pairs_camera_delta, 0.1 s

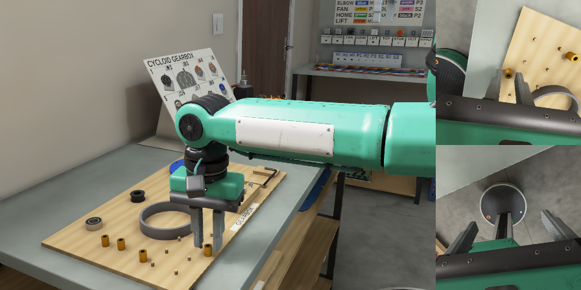R 498 -383 1157, 0 95 33, 62 -25 74, 110. L -16 159 643, 1 94 34, -95 -10 30, 23. Base. Camera 403, 0 -94 -33

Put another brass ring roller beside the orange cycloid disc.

R: position x=+0 y=+0 z=+0 | L: position x=-1 y=+5 z=+1 rotation rx=+0.0 ry=-0.1 rz=+0.1 | base forward=+0 left=+0 turn_left=+0.0
